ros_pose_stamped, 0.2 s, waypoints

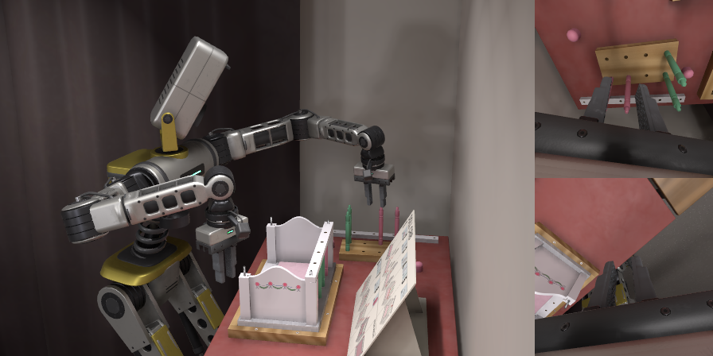R 411 -350 282, 0 1 -100, -28 -96 -1, 21. L 516 367 208, 4 16 -99, -99 10 -2, 32. Base. Camera 1107 -1484 951, -43 84 -32, 89 45 -3
right_pose: {position: {x: 0.4109, y: -0.3496, z: 0.2818}, orientation: {x: -0.990, y: 0.142, z: 0.001, w: 0.005}}
right_gripper: {position: 0.0208}
left_pose: {position: {x: 0.5162, y: 0.3670, z: 0.2080}, orientation: {x: -0.668, y: 0.739, z: 0.045, w: 0.068}}
left_gripper: {position: 0.0323}
base: {forward: 0.0000, left: 0.0000, turn_left: 0.000}

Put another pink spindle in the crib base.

right_pose: {position: {x: 0.4110, y: -0.3496, z: 0.2819}, orientation: {x: -0.990, y: 0.142, z: 0.001, w: 0.005}}
left_pose: {position: {x: 0.5321, y: 0.4192, z: 0.1999}, orientation: {x: -0.637, y: 0.764, z: 0.058, w: 0.085}}
base: {forward: -0.0002, left: 0.0000, turn_left: 0.000}
